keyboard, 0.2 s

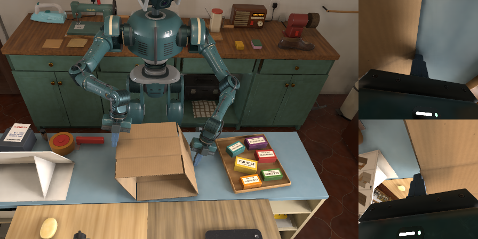R -217 880 753, -16 95 -28, 98 18 5, 0. L 138 1038 788, -28 92 -28, 95 30 3, 0. Base. Camera 1056, 4 69 72, 100 -6 0

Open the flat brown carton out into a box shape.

R> d26 r4 w8 e1 L> s1 k1 e3 j8
